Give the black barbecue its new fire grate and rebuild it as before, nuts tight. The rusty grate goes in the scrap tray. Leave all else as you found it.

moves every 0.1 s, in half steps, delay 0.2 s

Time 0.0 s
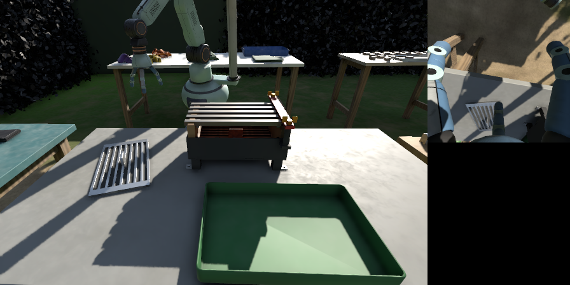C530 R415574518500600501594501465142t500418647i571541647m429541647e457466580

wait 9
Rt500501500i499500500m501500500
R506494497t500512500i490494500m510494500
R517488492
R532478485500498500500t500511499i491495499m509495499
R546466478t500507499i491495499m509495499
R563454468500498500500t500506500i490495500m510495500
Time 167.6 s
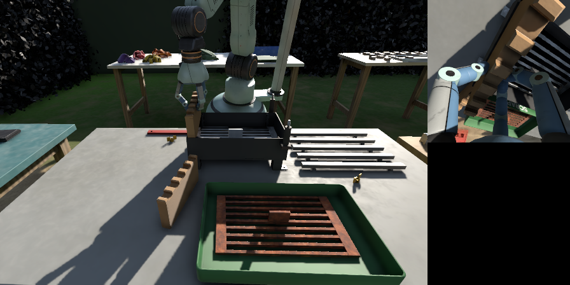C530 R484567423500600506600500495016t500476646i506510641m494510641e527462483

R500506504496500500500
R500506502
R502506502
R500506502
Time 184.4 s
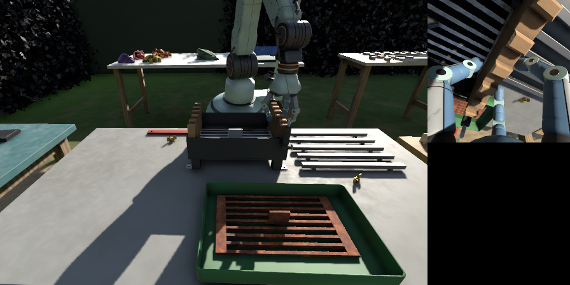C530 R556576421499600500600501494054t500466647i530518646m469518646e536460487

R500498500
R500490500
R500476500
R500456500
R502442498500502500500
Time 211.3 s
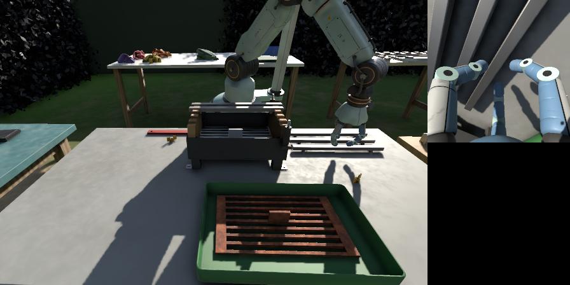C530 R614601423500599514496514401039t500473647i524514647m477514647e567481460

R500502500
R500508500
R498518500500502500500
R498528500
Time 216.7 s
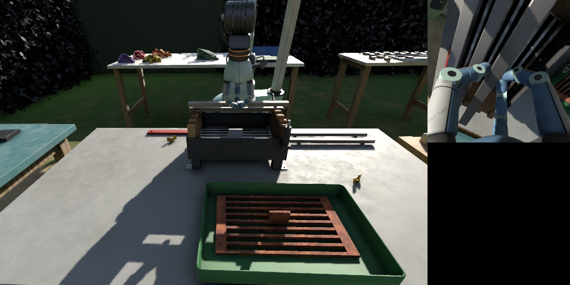C530 R519564421502598517494517402012t500479645i506509641m495509641e532460486

hold
R500496500
hold
R500500500
R500506500
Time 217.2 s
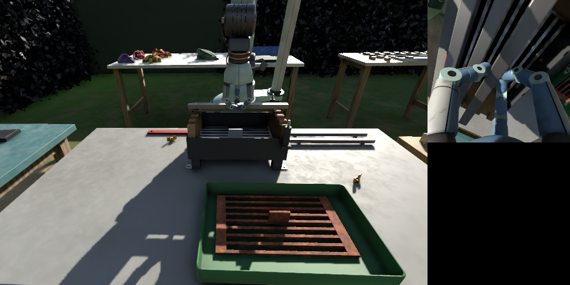C530 R519565421501599517494517402012t500479645i506509641m495509641e532461485

R500508498500498500500
R500506498
R500506500
R500508500
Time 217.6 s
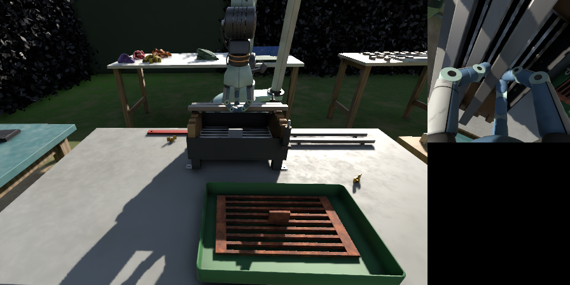C530 R519567421501599517494517402012t500479645i506509641m495509641e532461485

R500508500
R500506500
R500506500
R502506502
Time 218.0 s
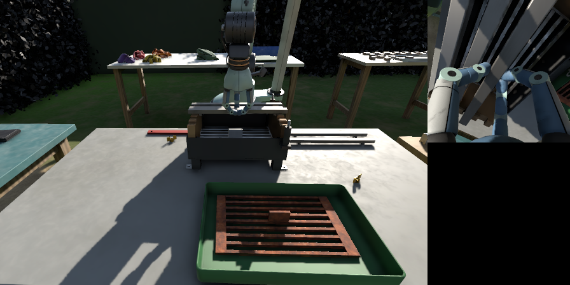C530 R519570421501599517494517402012t500479645i506509641m495509641e532461483

R502508500
R500504500
R500500500
hold
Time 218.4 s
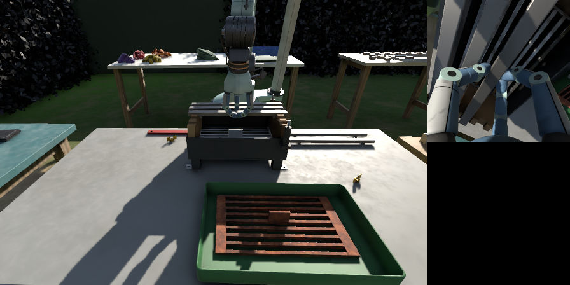C530 R519572421501599517494517402012t500479645i506509641m495509641e532462482

hold
R500496500
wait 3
R500500500t500521490i485488489m514488489
Rt500508496i494495496m506495496
Rt500499500i501500500m499500500
Rt500497500i503501500m497501500
Rt500497499i504502500m496502500
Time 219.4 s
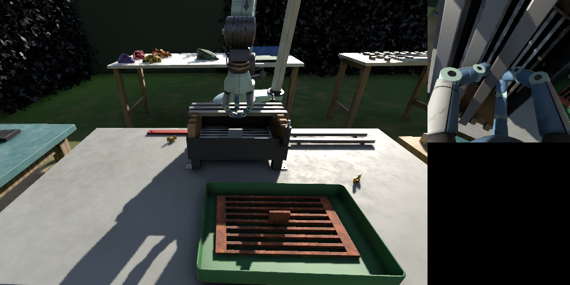C530 R519572421501599517494517402012t500479646i506509641m494509641e532462482

Rt500498499
Rt500498500
hold
Rt500498501
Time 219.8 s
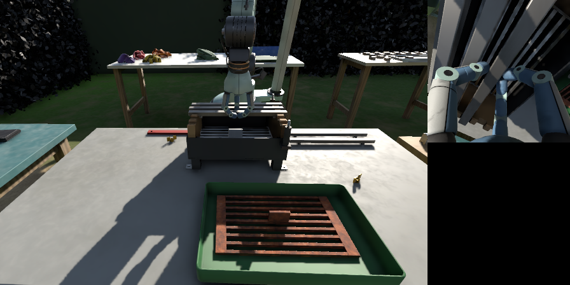C530 R519572421501599517494517402019t500476645i509511641m491511641e532462482

R500494500
R500484500t500498501
R502464502
R506448503t500500501i507502503m493501503
R522444504i510502504m490502504
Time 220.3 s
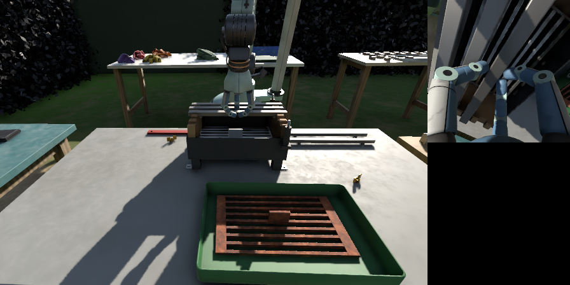C530 R519570421501599517494517402022t500474646i510511641m490511641e532462483

R544450506i510502504m490502504
R571464513t500499500i507501503m492502503
R593480517i505501502m495501502
R605494518498500500500
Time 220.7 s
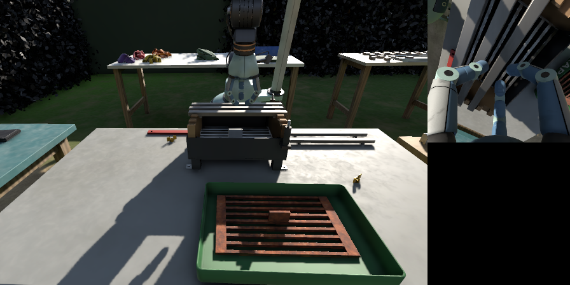C530 R522560422501599517494517402029t500474647i517513644m483512644e533460490

R611504518
R615514519
R617520519
R617526519
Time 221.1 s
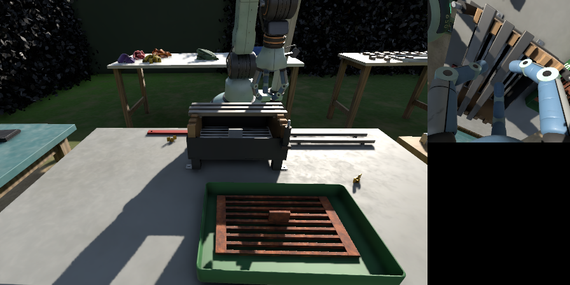C530 R543557425500599516494516401037t500473646i523514646m478514646e534458494

R615530521498500498500
R613536519
R611544518
R607554518500500498500
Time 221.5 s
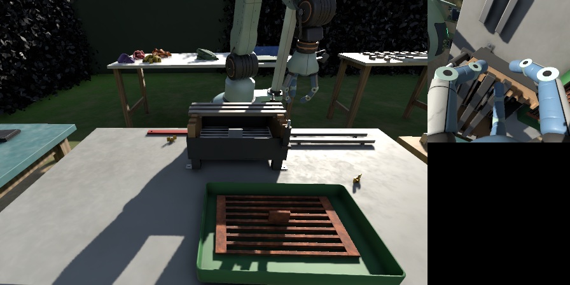C530 R571562429499599515495515401038t500473646i523514646m477514646e537460490

R603562518
R597572515498500498500
R585578512
R573582513
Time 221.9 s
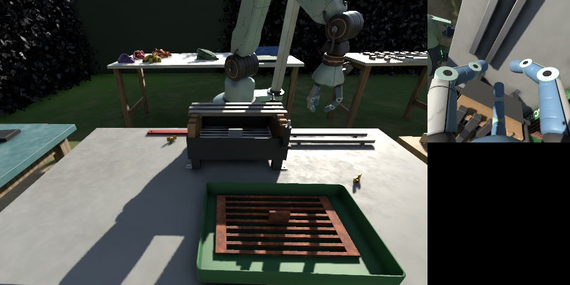C530 R595573434499599515495515401038t500473646i523514646m477514646e547464480

R561584510
R544578506
R526568504
R512548503498498498500
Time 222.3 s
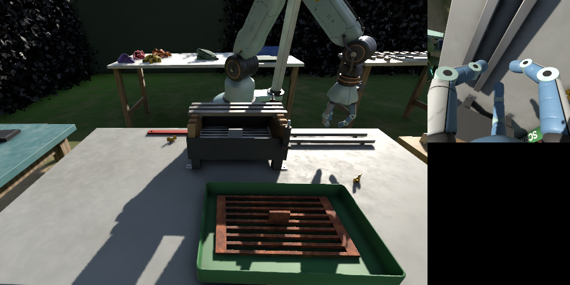C530 R610588436499599514495514401038t500473646i523514646m477514646e560472470

R504530500
R502516500500500500500
hold
hold
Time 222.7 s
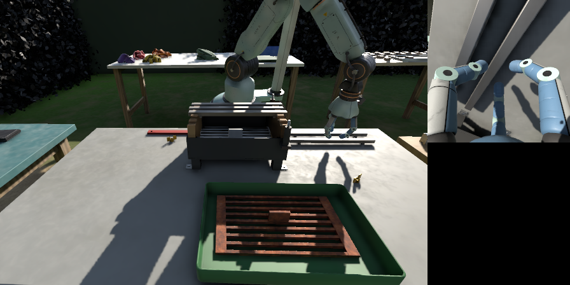C530 R615601437500599513496513401038t500473646i523514646m477514646e567477466

hold
R498508500
R498518500
R498526502
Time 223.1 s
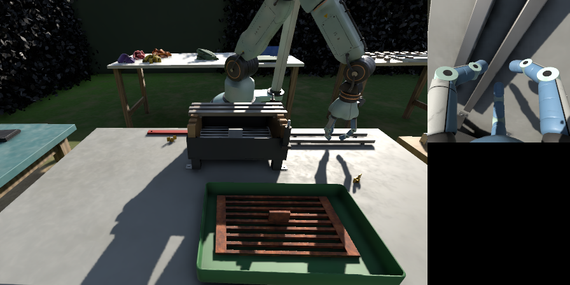C530 R615602437500599513496513401038t500473646i523514646m477514646e567477466

R500530502
R500524500
R500516500
R500510500
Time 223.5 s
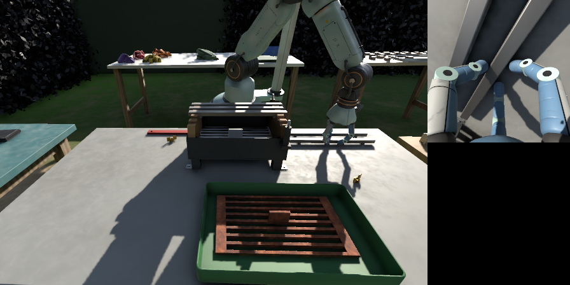C530 R615608437500599514496514401038t500473646i523514646m477514646e569479464

hold
hold
Rt500506500i496497500m504497500
Rt500504499i498498499m502498499
Rt500511496i487492494m513492494
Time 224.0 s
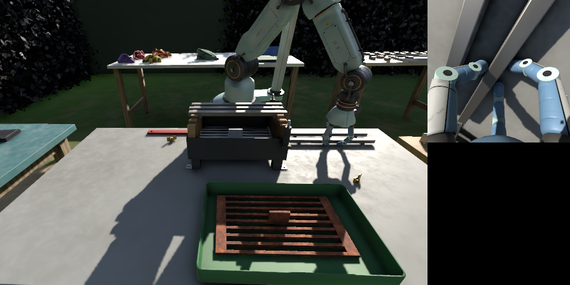C530 R615610437500599514496513401037t500473646i523513646m477513646e570481463

Rt500519490i477487486m523487486
Rt500525486i471484480m529484480
Ri478486484m522486484
Rt500525487i483485487m517485487
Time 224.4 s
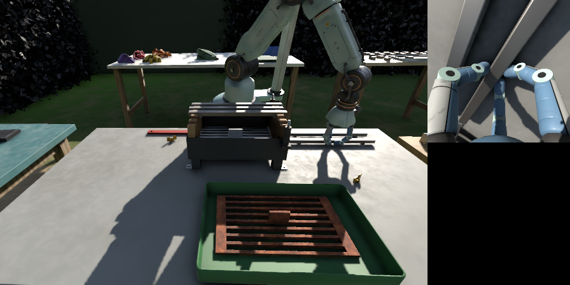C530 R615610437500599514496514401016t500478645i509509641m491509641e570481463

R500492500
R500486500
R500478500
R500472500
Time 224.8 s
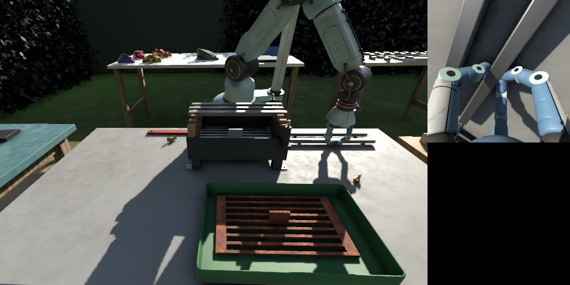C530 R615609437500599514496514401012t500479645i506509641m494509641e570481463

R500472500
R500478500
hold
hold
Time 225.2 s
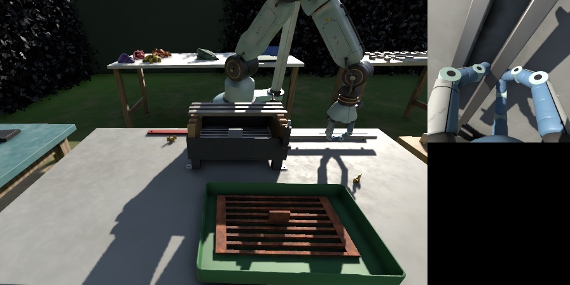C530 R615605437500599513496513401012t500479645i506509641m494509641e568478465

hold
hold
R500486500
R500474500
R500456500
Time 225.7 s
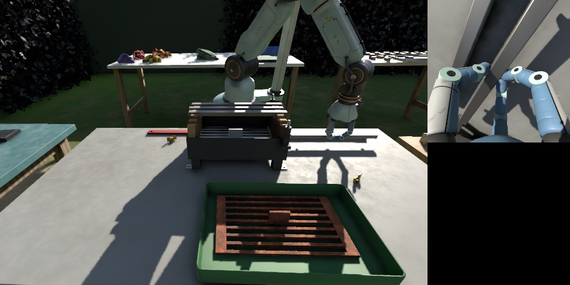C530 R615604437500599513496513401012t500479645i506509641m494509641e568478465

R498438500
R498422500
R500414500
R498408498
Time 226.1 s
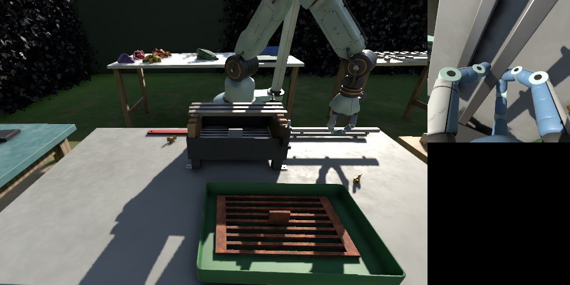C530 R615598437500599513496513401012t500479645i506509641m494509641e564474468

R490408497
R474408494
R459410490
R435420482
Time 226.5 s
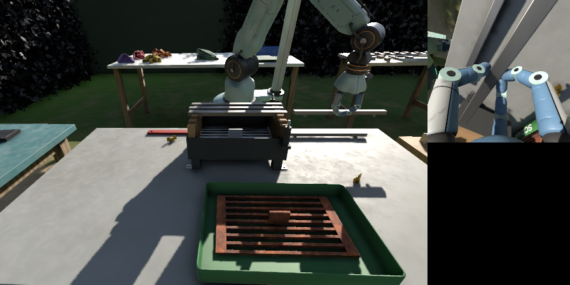C530 R614577436500599513496513401012t500479645i506509641m494509641e557468475

R414436476502500500500
R396452472
R386466469502500500500
R380478469
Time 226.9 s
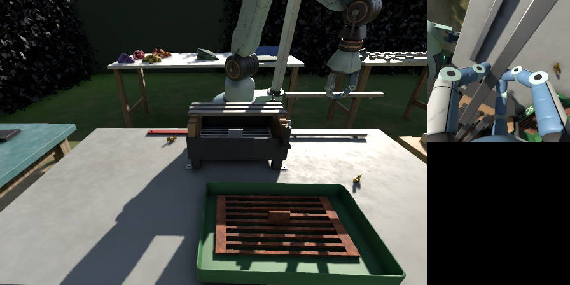C530 R600560433500599514495514401012t500479645i506509641m494509641e545463483

R382486469
R380492469502500500500
R381494467
R379498467
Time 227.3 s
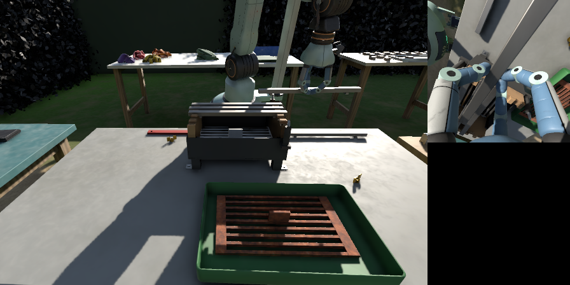C530 R575555426501599515495515401012t500479645i506509641m494509641e537460489

R378502469502500502500
R382504469
R387508467
R392514470
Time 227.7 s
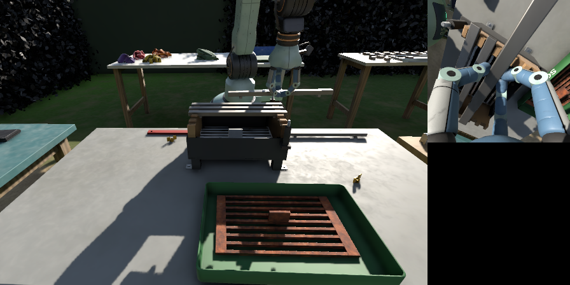C530 R552555421502599516495516401012t500479645i506509641m494509641e535460489

R402520473502500502500
R422526479
R443532485
R471528491
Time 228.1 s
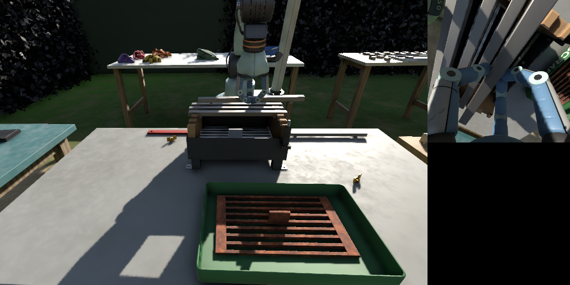C530 R528558414502599517495517402012t500479645i506509641m494509641e533462483

R490520497
R498510500
hold
hold
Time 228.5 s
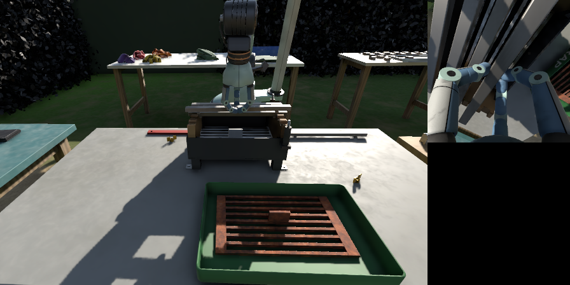C530 R518565412502598518495518402012t500479645i506509641m494509641e531463478

hold
R502498500
R504502500
R504506498
R504506498
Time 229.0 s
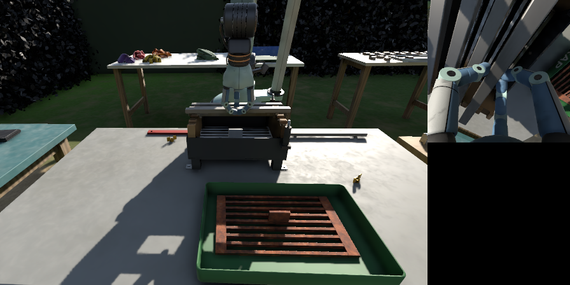C530 R518565412501598517495517402012t500479645i506509641m494509641e531464477

R502506500
R500508500
R500508500
R500506500
